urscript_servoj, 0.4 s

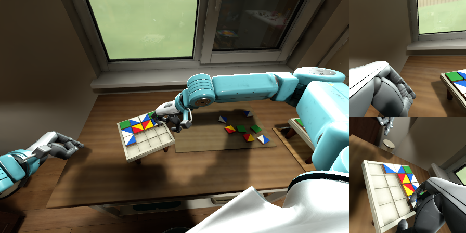R joints 80 59 -82 126 56 -59 41, 453 -163 918, -4 3 -100, 84 54 -2, 27, tips 16 18 107, 16 76 107, 6 44 74. L joints 81 57 -89 126 30 -53 108, 503 127 938, 13 -54 -83, -98 -18 -4, 0, tips 21 -44 80, 18 -47 124, 6 -43 74. Torso joints 282. Base. Head -28 47. Camera 148 -37 1337, 60 -32 -73, -47 -88 0
servoj([1.3905, 1.0216, -1.4378, 2.1995, 0.9851, -1.0214, 0.7143]) # right
rq_move(182) # right
set_thumb([0.016, 0.018, 0.107]) # right
set_index([0.016, 0.076, 0.107]) # right
set_middle([0.006, 0.044, 0.074]) # right
servoj([1.4060, 0.9898, -1.5603, 2.2008, 0.5306, -0.9230, 1.8900]) # left
rq_move(255) # left
set_thumb([0.021, -0.044, 0.080]) # left
set_index([0.018, -0.047, 0.124]) # left
set_middle([0.006, -0.043, 0.074]) # left
set_torso([0.282])
set_base([0.000, 0.000, 0.0000])
set_head([-0.4870, 0.8221])

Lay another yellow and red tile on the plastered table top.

servoj([1.2672, 1.2278, -1.4258, 2.3770, 0.6406, -1.3606, 1.4702]) # right
set_thumb([0.016, 0.018, 0.106]) # right
servoj([1.4055, 0.9887, -1.5609, 2.1995, 0.5297, -0.9238, 1.8902]) # left
set_thumb([0.022, -0.045, 0.081]) # left
set_index([0.018, -0.047, 0.125]) # left
set_head([-0.4899, 0.8223])
